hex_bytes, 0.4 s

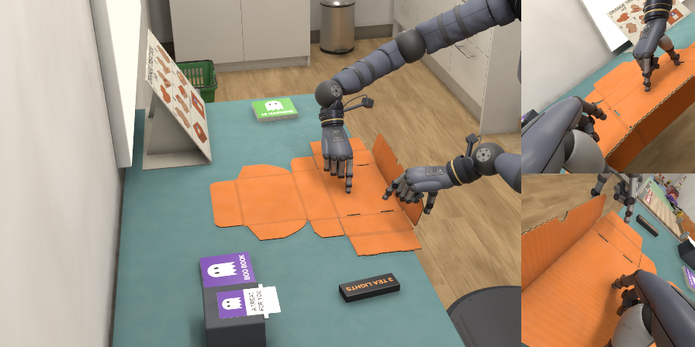R 175 939 1595, -1 100 1, 15 1 -99, 71, tips 15 -10 123, 15 108 123, 6 44 74, -10 40 66, -22 39 60. L 307 900 1404, -32 93 18, 93 34 -12, 61, tips 15 5 125, 15 -98 125, 6 -43 74, -10 -40 66, -22 -39 60. Base. Camera 952, -2 50 87, 100 4 0

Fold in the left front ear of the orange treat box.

80080080080080080069580C80B80780076C81F8008008008008008008008008008008008008008008005E1800800800800800800800800800800800800800800800800800800
